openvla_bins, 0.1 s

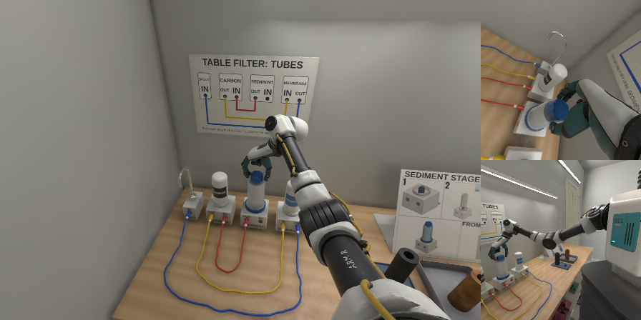R 60 57 821, 1 84 55, -92 -21 33, 52, tips 15 13 124, 24 80 126, 6 80 125, -10 40 66, -21 39 60. Base. Head -36 33. Camera 725, 0 -83 -55

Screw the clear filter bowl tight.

127 128 128 129 118 122 137 128 128 128 128 128 128 128 128 128 128 128 128 128 128 128 128 128 128 128 128
